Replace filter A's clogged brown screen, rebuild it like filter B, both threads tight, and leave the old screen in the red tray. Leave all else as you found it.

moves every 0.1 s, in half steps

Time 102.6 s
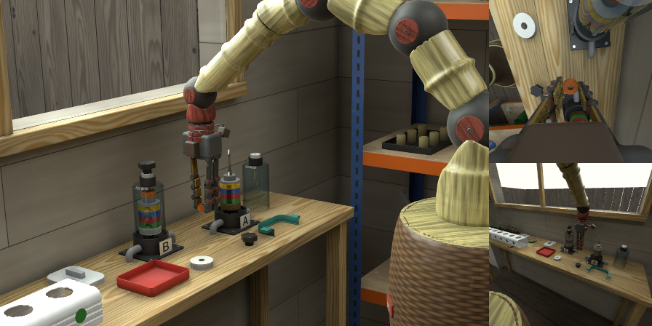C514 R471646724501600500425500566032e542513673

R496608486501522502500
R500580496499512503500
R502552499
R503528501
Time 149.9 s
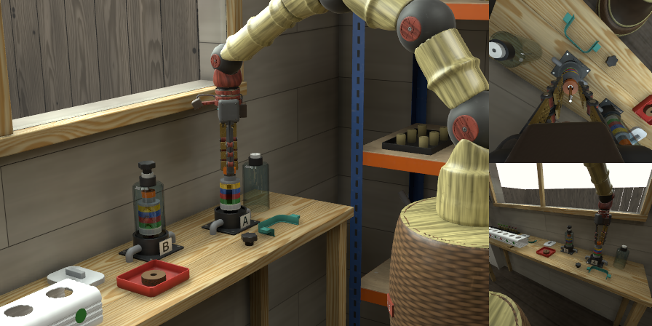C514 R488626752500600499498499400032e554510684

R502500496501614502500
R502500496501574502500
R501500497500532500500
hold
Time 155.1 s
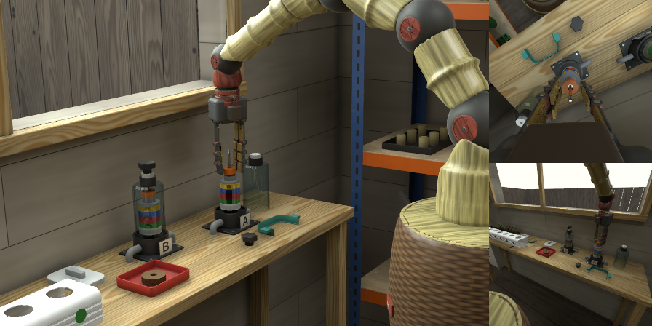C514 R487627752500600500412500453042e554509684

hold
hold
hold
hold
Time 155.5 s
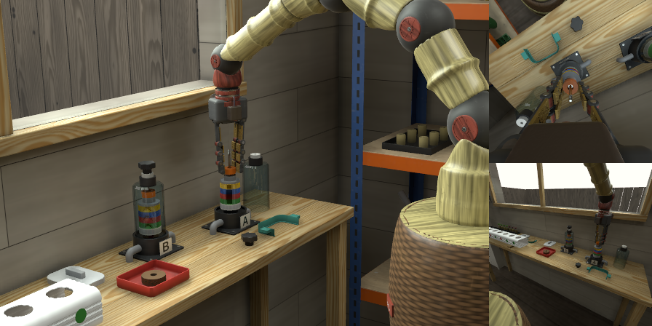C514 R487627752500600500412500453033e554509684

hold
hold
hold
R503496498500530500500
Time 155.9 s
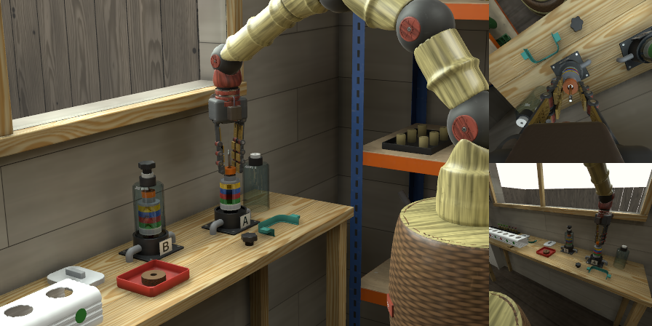C514 R487627752500600500412500453032e554509684

R503496498500578500500
R503496498501614502500
R503496498501626502500
R503496498500628500500
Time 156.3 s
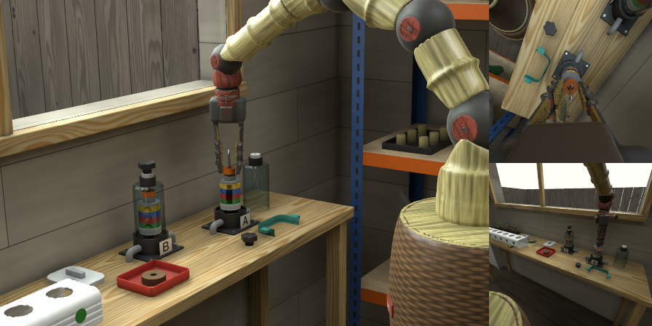C514 R487627752500600500402500518032e554509684

R503496498500628500500
R503496498501628502500
R503496498501628502500
R503496498499628503500
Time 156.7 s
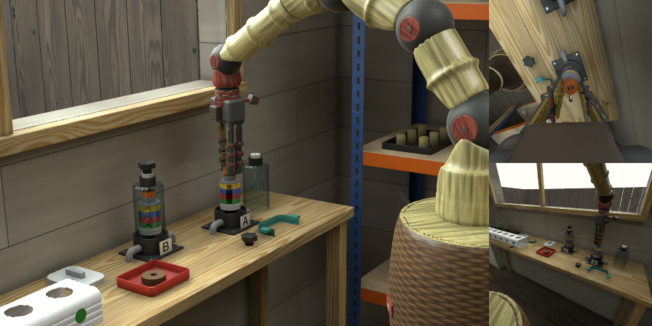C514 R487627752501600500452500588032e553509684

R503496498501628502500
R503496498501628502500
R503496498501626502500
R503496498501626502500
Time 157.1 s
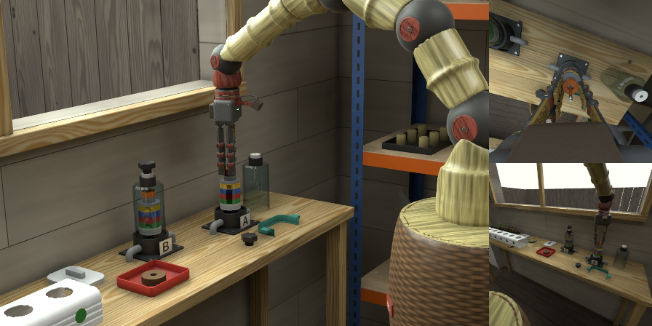C514 R487627752500600500537500593032e554509684

R503496498501628502500
R503496498501628502500
R503496498501628502500
R503496498501628502500
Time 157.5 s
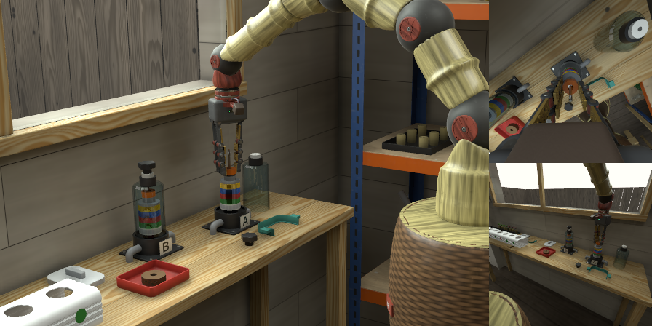C514 R487627752500600500595500530032e554509684

R503496498499628503500
R503496498499628503500
R503496498501628502500
R503496498501628502500
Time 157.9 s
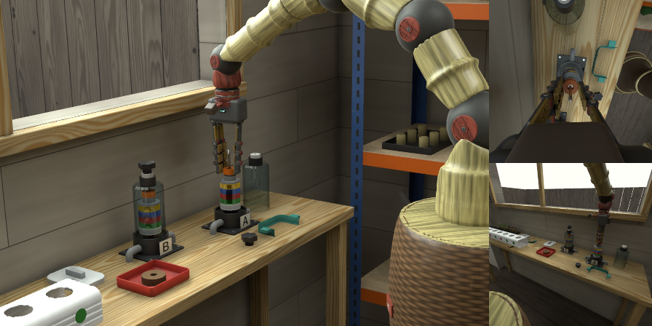C514 R487627752500600500583499445032e553509684

R503496498501628502500
R503496498501628502500
R503496498501626502500
R503496498501626502500
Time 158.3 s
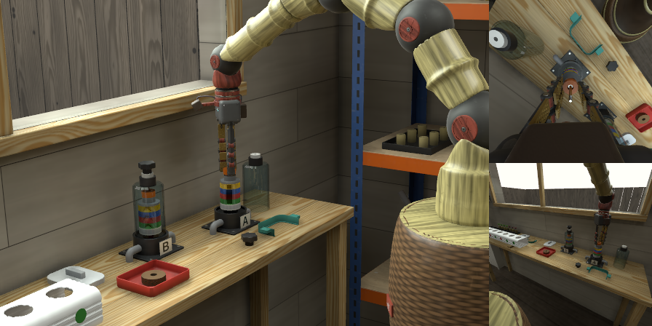C514 R487627752500600499510499401032e553509684

R503496498501628502500
R503496498501598502500
R503496498500550500500
hold
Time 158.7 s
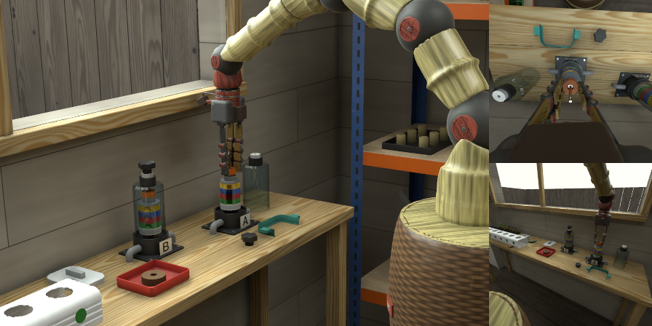C514 R487627752500600500447499415032e554509684

hold
R503496498502500499510
hold
hold
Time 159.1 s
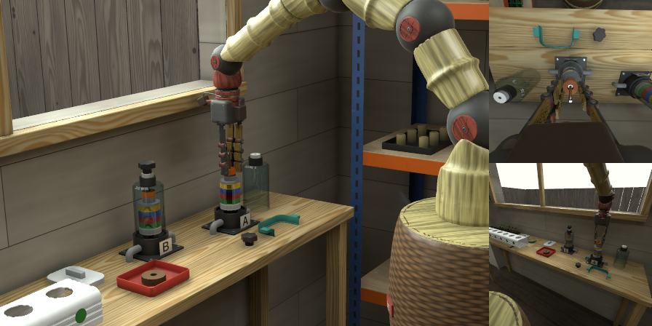C514 R487627752500600500446500416032e554509684

hold
hold
hold
R501496497500498500500
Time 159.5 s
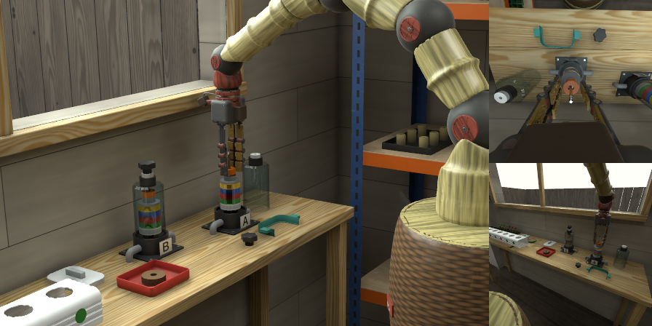C514 R488627752500600500446500416042e553509684

R501496497500468500500
R501496497500422500500
R502496499500386500500
R503496498500374500500
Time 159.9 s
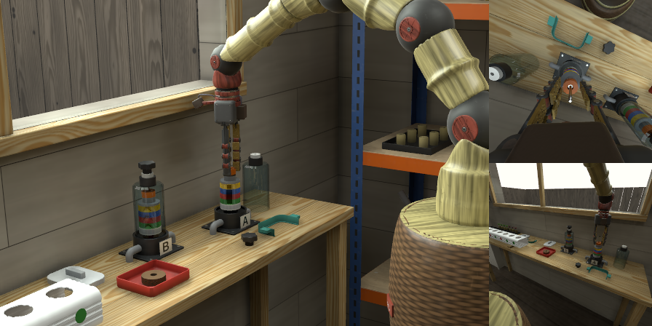C514 R487627752500600500489500401042e553509684

R503496498500372500500
R502494496500372500500
R501494497500372500500
R502496499502374499500
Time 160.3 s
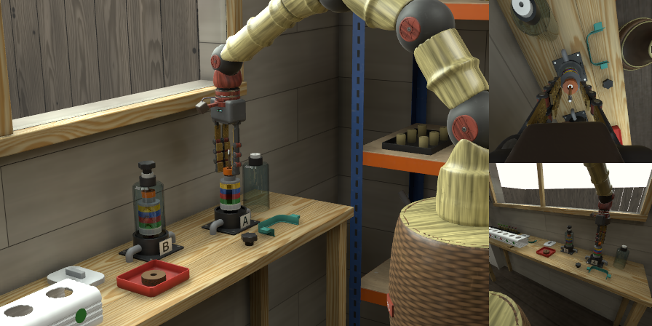C514 R487627752500600500570500429042e553509684

R503496498502374499500
R503496498500372500500
R503496498500372500500
R502496499500372500500
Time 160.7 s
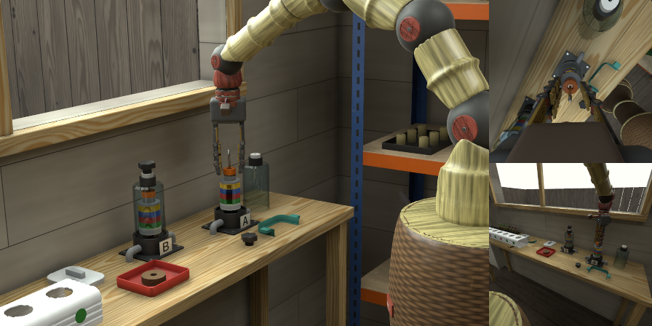C514 R487627752500600500600500509042e554509684

R501496497502372499500
R501496497502372499500
R502496496502374499500
R503496498500374500500
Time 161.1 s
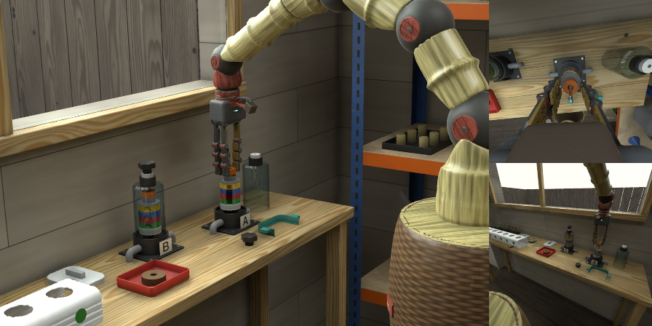C514 R487627752500600500556500583042e554509684

R503496498500372500500
R502496499502372499500
R502496499502372499500
R501496497502374499500
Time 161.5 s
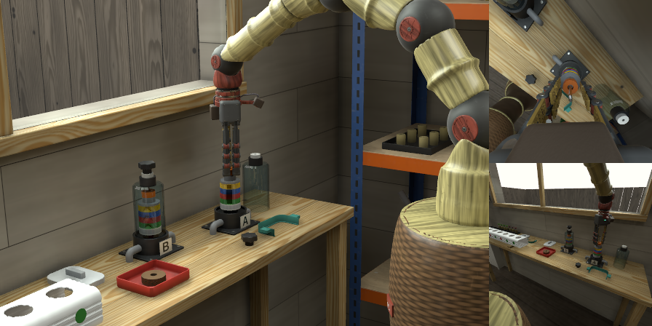C514 R487627752500600500471500596042e554509684

R502496496502374499500
R502496496502372499500
R503494498500372500500
R502496499500372500500
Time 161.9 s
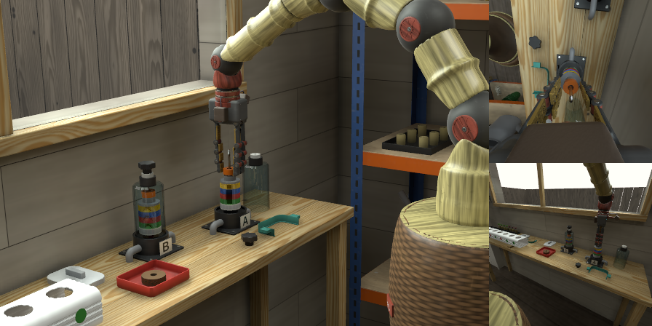C514 R487627752500600500408500538042e554509684

R502496499500372500500
R502496496502374499500
R502496496502404499500
R502496496500450500500
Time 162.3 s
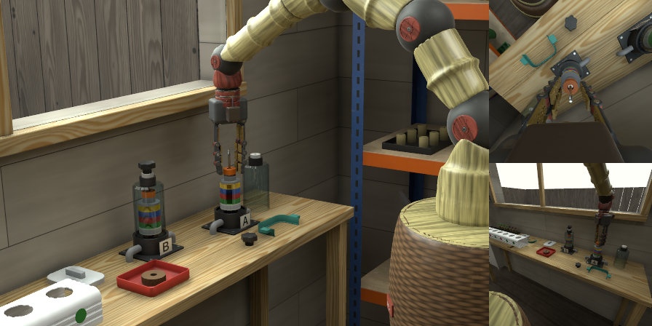C514 R487627752500600500409500459042e554509684

R502496499500486500500
hold
hold
R502496496500502500478
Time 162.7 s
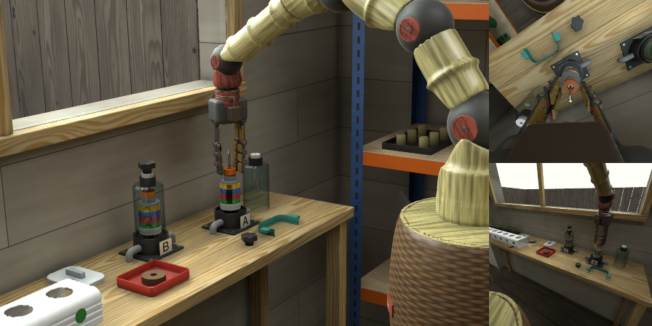C514 R487627752500600500412500453042e553509684

hold
hold
hold
hold
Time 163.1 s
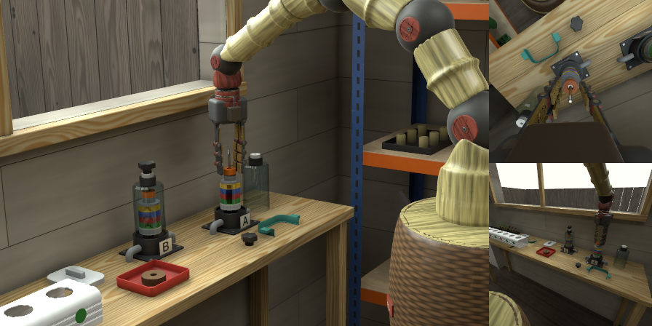C514 R487627752500600500411500453037e553509684

hold
hold
hold
hold
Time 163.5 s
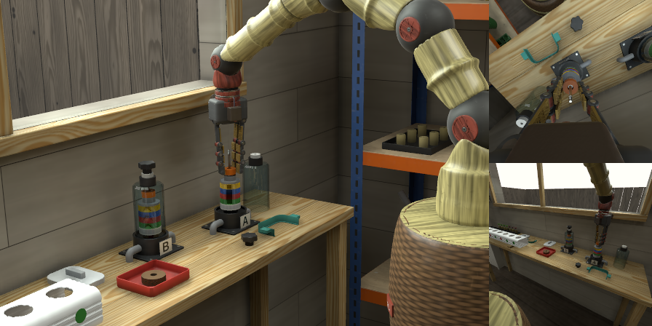C514 R487627752500600500411500454032e553509684

hold
R503496498500510500500
R503496498500554500500
R503496498500598500500
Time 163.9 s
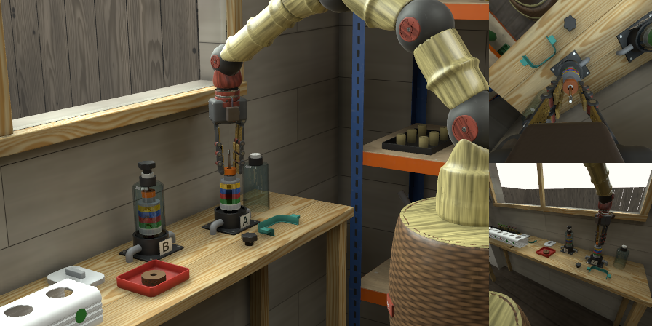C514 R487627752500600500403500475032e553509684

R503496498500622500500
R503496498501626502500
R503496498501628502500
R503496498499628503500
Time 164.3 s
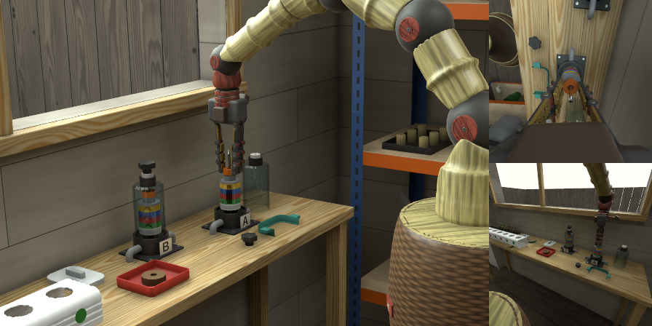C514 R487627752500600500419500559032e553509684

R503496498499628503500
R503496498501628502500
R503496498501628502500
R503496498501628502500
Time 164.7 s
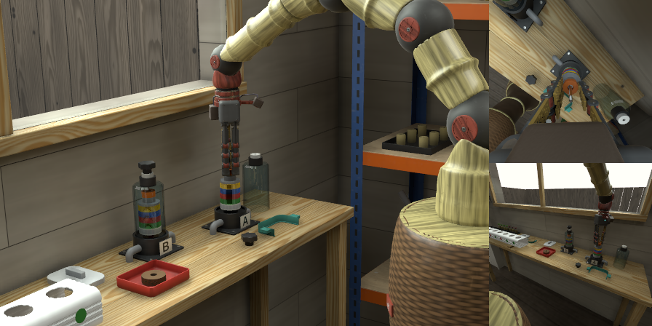C514 R487627752500600500494500600032e553509684

R503496498501628502500
R503496498501628502500
R503496498501628502500
R503496498501628502500
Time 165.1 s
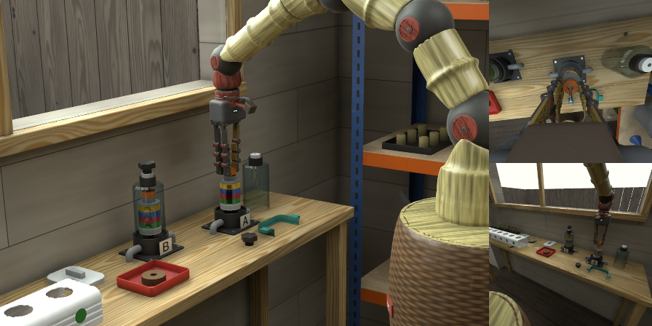C514 R487627752500600500574500567032e553509684

R503496498500626500500
R503496498499626503500
R503496498499628503500
R503496498501628502500
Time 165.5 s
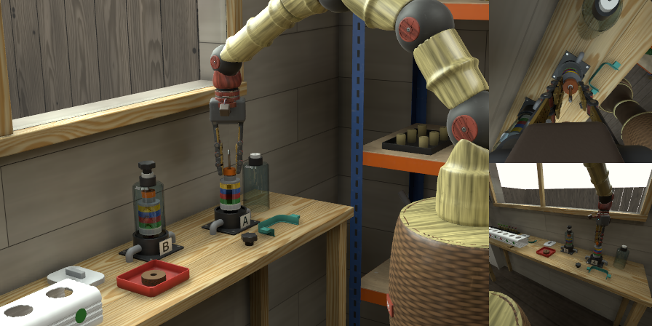C514 R487627752500600500599500486032e553509684

R502496496499628503500
R502496496499628503500
R502496496501628502500
R502496496501628502500
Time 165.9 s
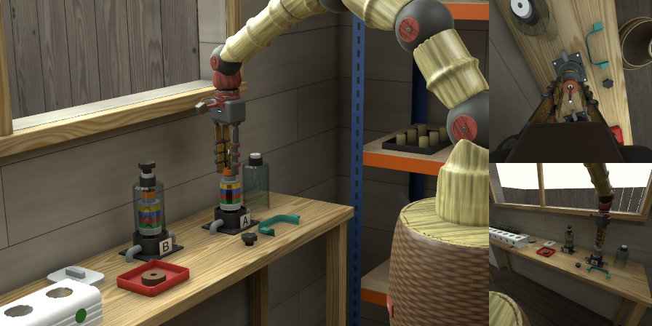C514 R487627752500600500552500414032e553509684

R502496496501628502500
R503496498501628502500
R503496498501626502500
R503496498501616502500
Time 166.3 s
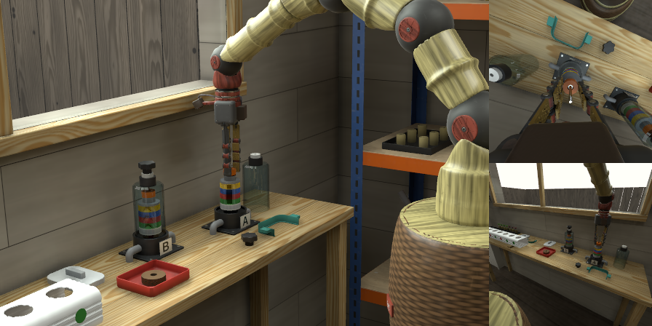C514 R487627752500600500467500406032e553509684

R503496498501574502500
hold
hold
R502496499500500500510
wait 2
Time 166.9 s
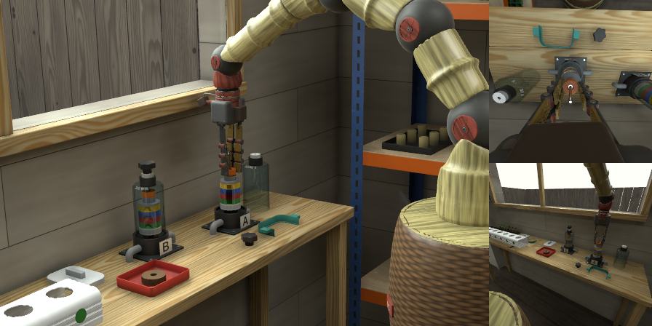C514 R487627752500600500447500415032e553509684

hold
hold
R502496496
hold
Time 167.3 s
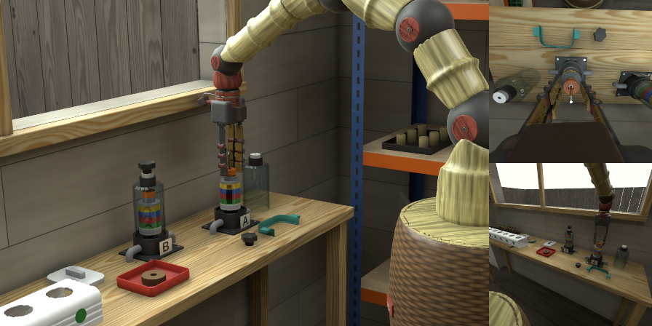C514 R487627752500600500447500415042e553509684

R502496496500470500500
R502496499502422499500
R502496499502386499500
R501496497500374500500
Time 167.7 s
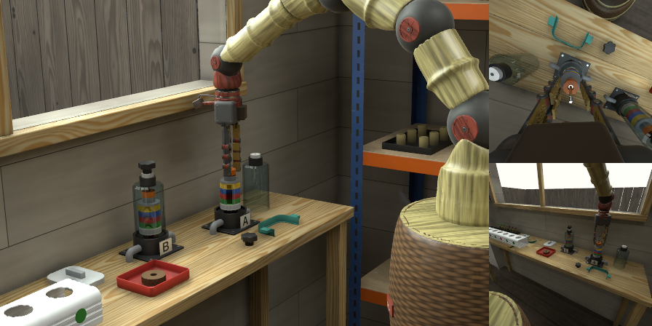C514 R487627752500600500489500401042e553509684

R502496496500372500500
R503496498500372500500
R503496498502372499500
R503496498502372499500
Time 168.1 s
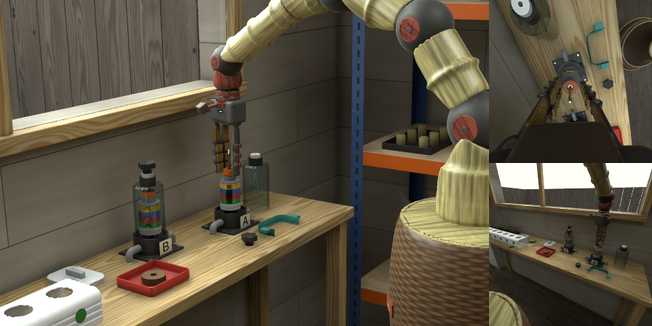C514 R487627752500600500570500429042e553509684

R501496497500372500500
R502494499499374498500
R502496499502374499500
R503496498502372499500
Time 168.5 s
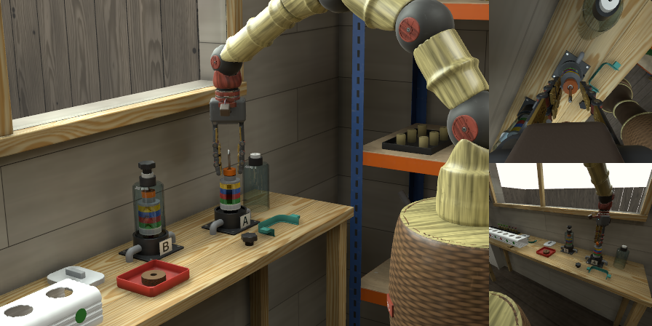C514 R487627752500600500600500509042e553509684

R502496496500372500500
R502494496500372500500
R503496498502374499500
R503496498502372499500
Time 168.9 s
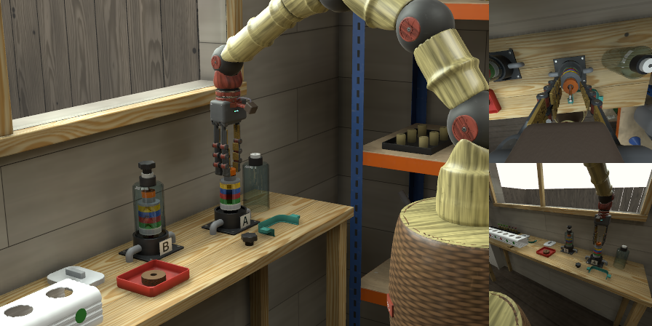C514 R488627752500600500556500583042e554509684

R501496497502372499500
R501496497499372498500
R502496499501374497500
R502496499502374499500
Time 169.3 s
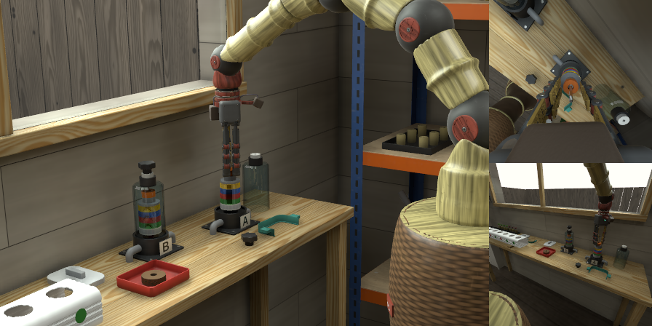C514 R487627752500600500471500596042e553509684

R503496498500372500500
R502496496500372500500
R503496498500372500500
R501496497500372500500
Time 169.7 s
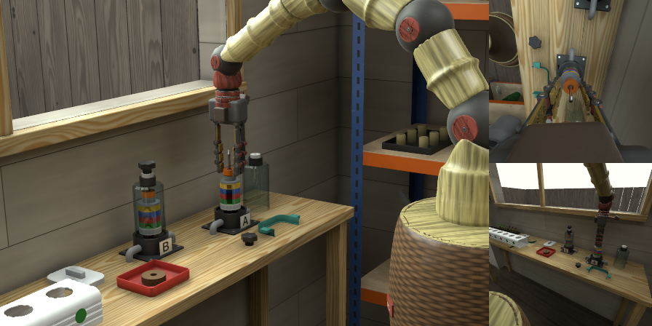C514 R487627752500600500408500538042e553509684

R503496498502372499500
R501496497502374499500
R502496496500404500500
R502496499500452500500
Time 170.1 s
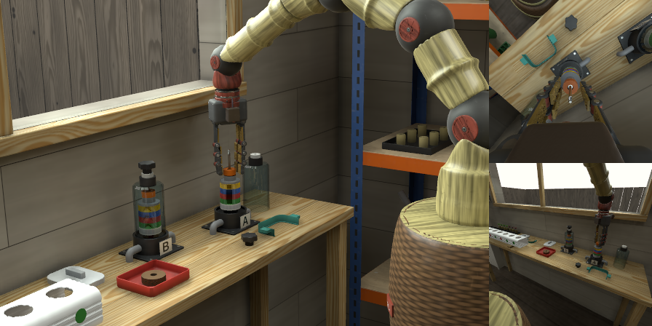C514 R487627752500600500409500458042e553509684

hold
R503496498
R502496496500500500500
hold
hold
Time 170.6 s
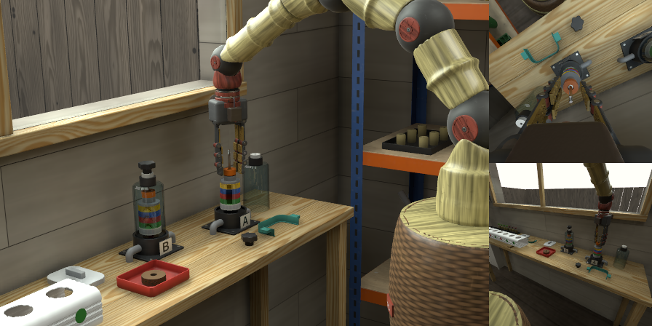C514 R487627752500600500412500453042e553509684

R502496499500500500478
hold
hold
hold
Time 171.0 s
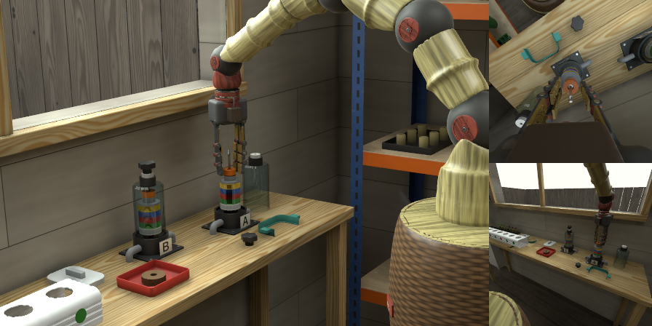C514 R487627752500600500412500453041e553509684

hold
R502496496
hold
hold
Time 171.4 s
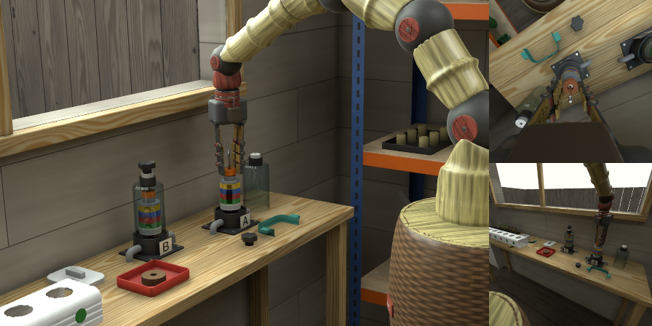C514 R487627752500600500412500453032e553509684

hold
hold
R503496498500512500500
R503496498501554502500
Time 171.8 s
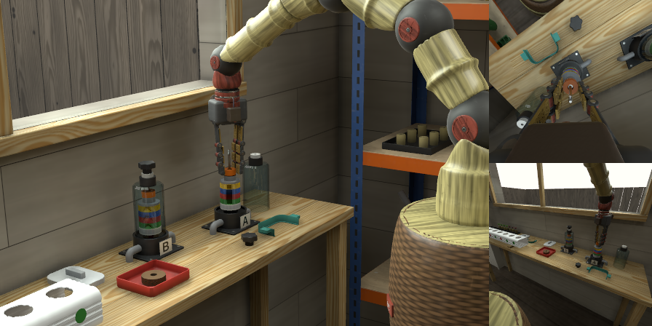C514 R487627752500600500409500458032e553509684

R502496496501598502500
R502496496501622502500
R502496496499628503500
R502496496499628503500
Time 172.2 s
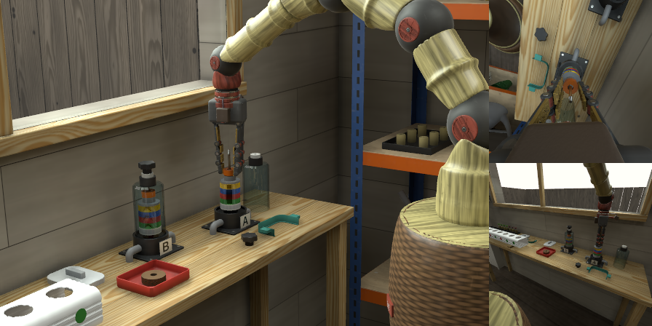C514 R487627752501600500408501540032e553509684

R503496498499628503500
R503496498499628503500
R503496498499628503500
R502496496501628502500
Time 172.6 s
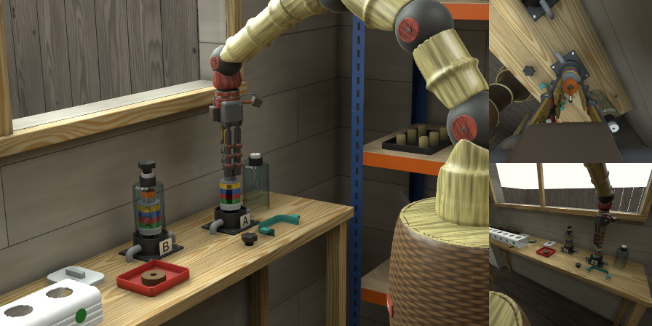C514 R487627752500600499472501596032e553509684

R502496496501628502500
R502496496501626502500
R503496498501626502500
R503496498501628502500
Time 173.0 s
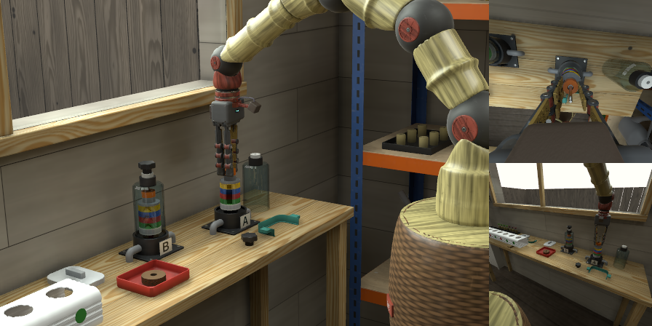C514 R487628752500600500557500582032e553509684

R503496498501628502500
R503496498501628502500
R503496498501628502500
R503496498501628502500
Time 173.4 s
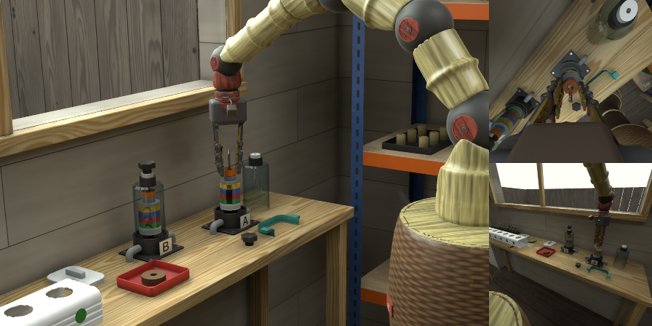C514 R487628752500600500600500508032e553509684

R503496498499628503500
R503496498499628503500
R503496498501628502500
R503496498501628502500
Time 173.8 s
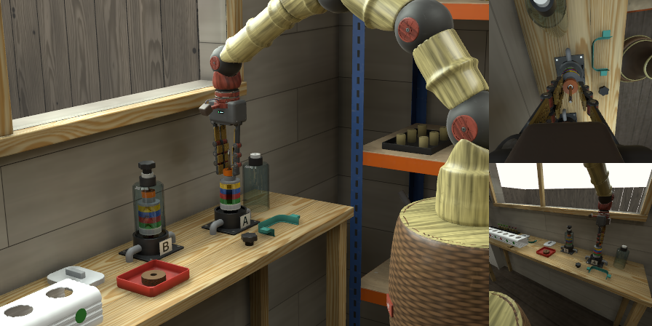C514 R487628752500600500569499428032e553509684

R503496498501628502500
R503496498501626502500
R503496498501626502500
R503496498501628502500
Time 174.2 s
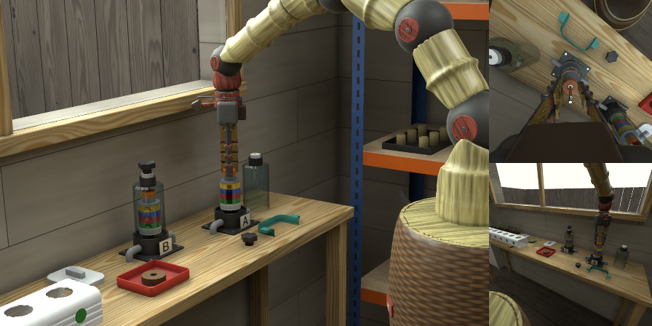C514 R487628752500600500488500401032e553509684

R503496498501618502500
R503496498501574502500
hold
R503496498500504500500
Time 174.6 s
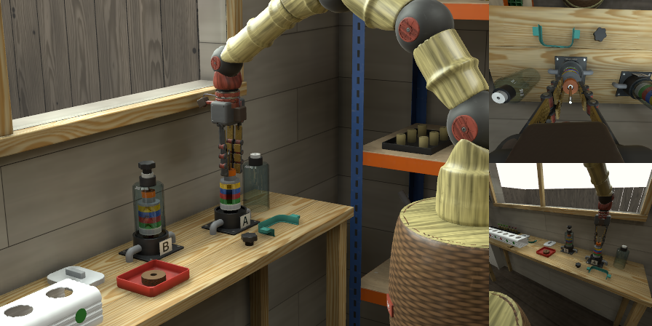C514 R487628752500600500447500415032e553509684

hold
R503496498500500500510
hold
hold
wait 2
